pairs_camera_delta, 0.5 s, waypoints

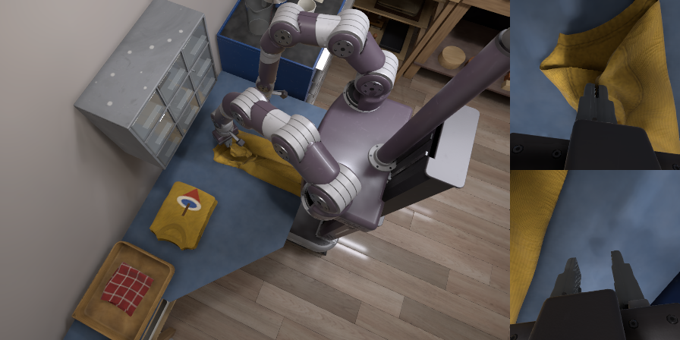R 17 -263 1250, -10 29 95, -26 -93 26, 39. L -117 -117 1220, 0 33 94, 81 -55 19, 3. Base. Camera 1957, 0 -33 -94

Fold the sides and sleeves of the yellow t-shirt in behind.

R: position x=-1 y=+1 z=+0 rotation rx=+0.2 ry=+0.0 rz=+0.1 | L: position x=-14 y=-1 z=-4 rotation rx=-0.1 ry=-1.7 rz=-5.4 grip=+1 | base forward=+0 left=+0 turn_left=+0.0
